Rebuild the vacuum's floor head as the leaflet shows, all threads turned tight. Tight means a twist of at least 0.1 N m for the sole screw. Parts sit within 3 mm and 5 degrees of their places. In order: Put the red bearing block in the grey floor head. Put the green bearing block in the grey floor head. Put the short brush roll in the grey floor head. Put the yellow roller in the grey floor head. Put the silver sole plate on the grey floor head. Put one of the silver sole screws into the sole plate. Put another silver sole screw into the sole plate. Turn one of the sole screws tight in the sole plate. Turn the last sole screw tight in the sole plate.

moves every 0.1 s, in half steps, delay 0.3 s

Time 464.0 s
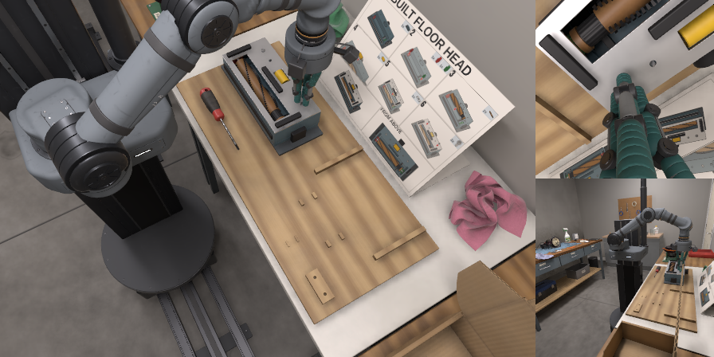C564 R520696401500600500444500583014e475605368

hold
hold
R500482500500500500540
R498462498500500500540
R488446492500500500540
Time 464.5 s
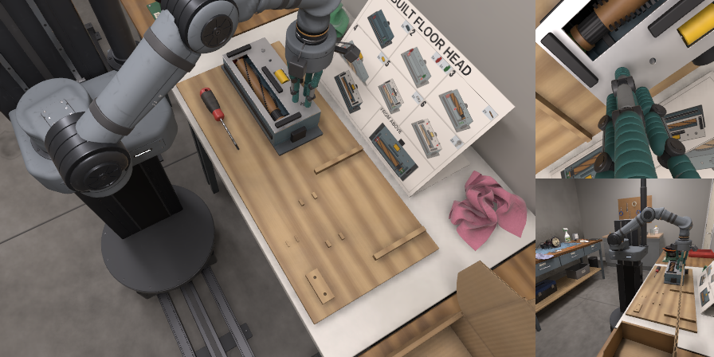C564 R520695401500600500444500583022e475604368

R476438484500500500540
R472430480500500500534
R470428480
R476440482
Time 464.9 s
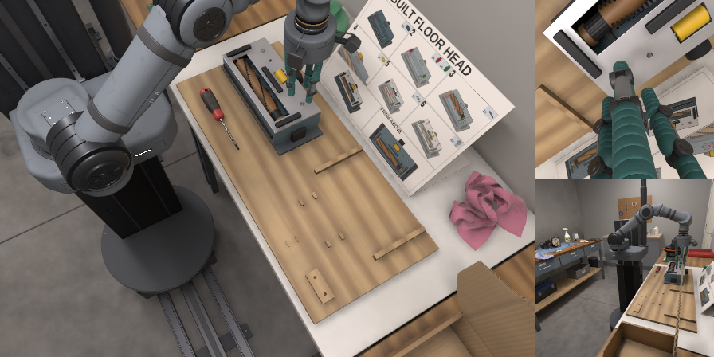C564 R519686400500600500444500583040e473600367

R482456486
R490478492498500502500
hold
hold
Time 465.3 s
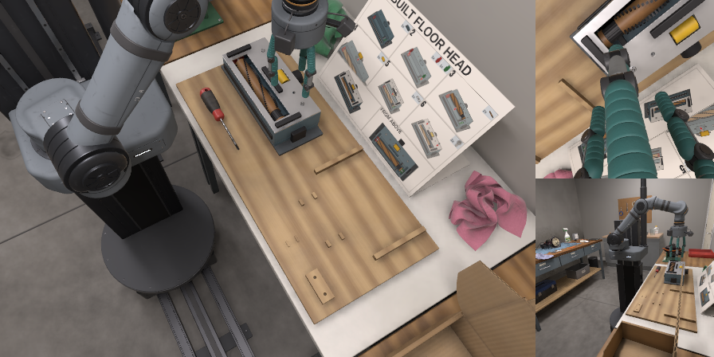C564 R513672396501600501444500583070e466592362

hold
hold
hold
hold
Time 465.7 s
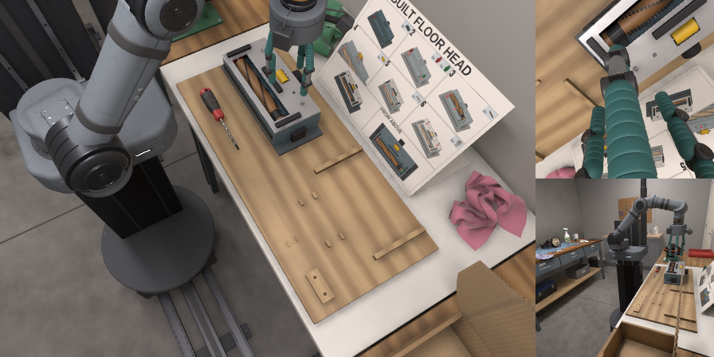C564 R512670395500600500444500583070e465590361

hold
hold
hold
hold
